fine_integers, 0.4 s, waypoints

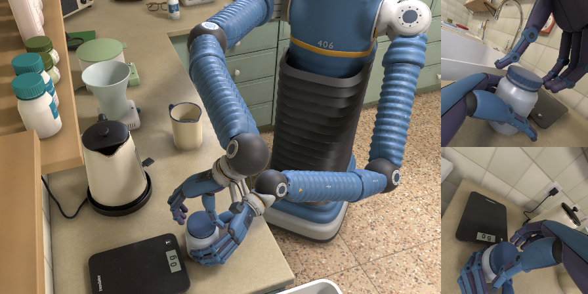R 993 -41 936, 4 1 -100, 23 -97 0, 81, tips 15 -7 141, 23 89 142, 6 90 142, -10 90 137. L 989 -65 856, 51 -79 -34, -85 -51 -9, 80, tips 15 1 144, 23 -93 142, 6 -94 142, -11 -97 137. Camera 1517 281 1724, -66 -34 -67, -44 90 -2
99337,-4133,93599,-31156,-3620,-587,8084,1536,-659,14144,2344,8891,14215,633,8960,14202,-1036,9004,13747,98944,-6543,85619,19040,-11628,14100,7993,1529,133,14384,2298,-9314,14168,578,-9407,14213,-1075,-9732,13679

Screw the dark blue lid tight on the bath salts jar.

99127,-4507,93442,-27478,-14942,-246,8104,1530,-627,14145,2341,8883,14221,629,8938,14211,-1031,8968,13747,98945,-6574,85729,19070,-11665,14090,6430,1829,-4267,14484,2113,-5739,13693,558,-7291,13766,-1042,-9019,13663
